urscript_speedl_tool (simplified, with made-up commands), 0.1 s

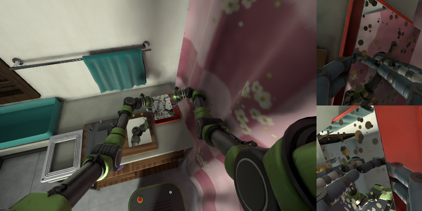R 69 812 590, -52 85 5, 85 52 8, 30, tips 0 -25 145, 12 23 146, -12 23 147. L -21 811 568, 44 84 31, 78 -53 34, 30, tips 0 23 145, 12 -24 147, -12 -24 147. Base. Head -11 54. Camera 1662, 0 81 58, 100 0 0

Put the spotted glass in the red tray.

right: speedl(in_tool([0.004, 0.027, 0.053, 0.00, 0.00, 0.00]), a=5)
right: rq_move(192)
right: set_thumb([0.000, -0.021, 0.008])
right: set_index([0.000, 0.029, 0.001])
right: set_middle([0.000, 0.033, 0.003])
left: speedl(in_tool([0.002, -0.024, 0.042, -0.04, 0.01, 0.01]), a=5)
left: rq_move(197)
left: set_thumb([0.000, 0.000, 0.000])
left: set_index([0.000, 0.000, 0.000])
left: set_middle([0.000, 0.000, 0.000])
set_base([0.000, 0.000, 0.00])
set_head([0.00, 0.00])
